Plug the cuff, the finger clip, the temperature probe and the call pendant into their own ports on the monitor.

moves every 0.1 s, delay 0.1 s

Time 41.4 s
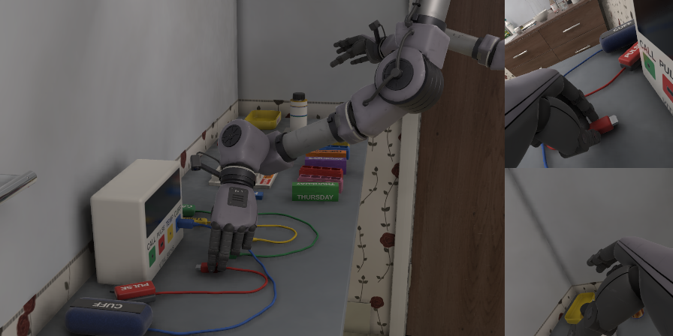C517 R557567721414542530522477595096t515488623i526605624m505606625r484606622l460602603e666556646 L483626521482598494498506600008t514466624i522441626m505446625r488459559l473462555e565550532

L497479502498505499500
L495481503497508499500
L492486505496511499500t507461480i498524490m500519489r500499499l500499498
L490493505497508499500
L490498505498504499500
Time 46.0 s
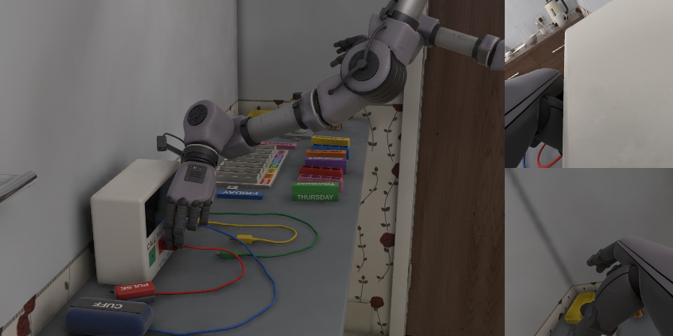C517 R557567721414542530522477595096t515488623i526605624m505606625r484606622l460602603e666556646 L465618526485598490510511599008t513466624i522440626m505445624r488458558l473461553e552547541

L500499500t502511500i501490499m500484501r500501506l501502506
Lt501512500i501491499r500501505l500501505
L500499500t500506500i500496499m500496500
L501498500t500501500i500499500
L504491499i500501500
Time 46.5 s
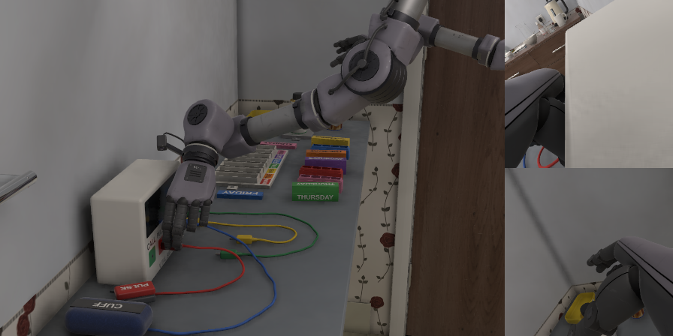C517 R557567721414542530522477595096t515488623i526605624m505606625r484606622l460602603e666556646 L465617526485598490510511599033t515477624i523430625m505430625r489460566l473463560e552547540

L509484499500500501500
L520482503501500504500t500499500i500501500
L531484508502499508500
L541493514504498512500
L546501519504498515500
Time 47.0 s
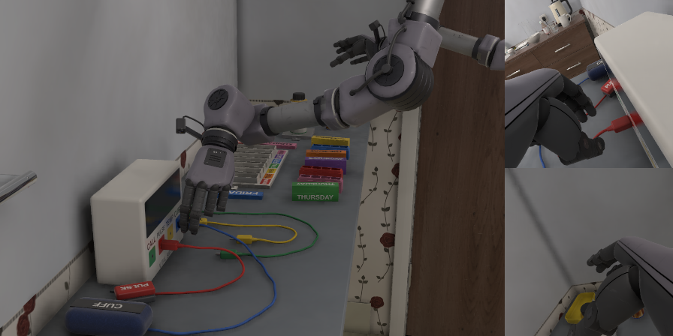C517 R557567721414542530522477595096t515488623i526605624m505606625r484606622l460602603e666556646 L477609528475597492507510599031t515476624i522431625m505430625r489460566l473463560e566549530

L547510521504498515500
L543514520504498514500
L535516516503498511500
L525514512502499507500
L514509507
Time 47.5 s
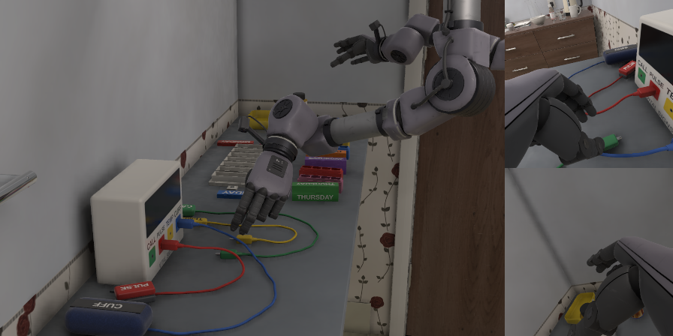C517 R557567721414542530522477595096t515488623i526605624m505606625r484606622l460602603e666556646 L495615538455589496503506600030t515476624i522431625m505430625r489460566l473463560e588552532

hold
hold
L499500500
L498501500t500499500m500501500
L491501499500499494500t500498500
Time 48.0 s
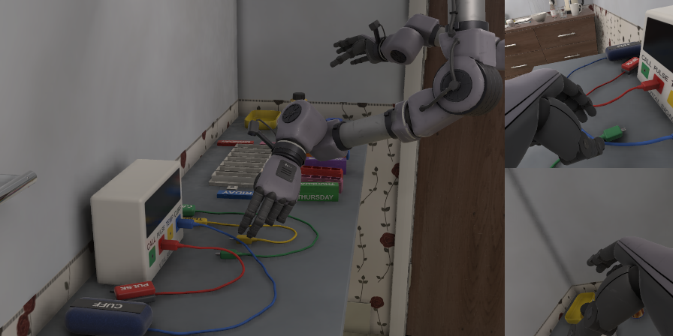C517 R557567721414542530522477595096t515488623i526605624m505606625r484606622l460602603e666556646 L497616538455589497503505600030t515476624i522431625m505430625r489460566l473463560e590552532

L483501497499499487500t501486497i500506499m500506498r500500498l500500498
L476500497499499484500t500499500i500502500m500502500r500500501l500500499
L477502497500499483500t500492498i500504499m500504499r500500499
L483508498500499486500t502482494i499509498m500509497r500499498l500499498
L487514498500500490500t500501500i500500501m500500501r500500501l500500501
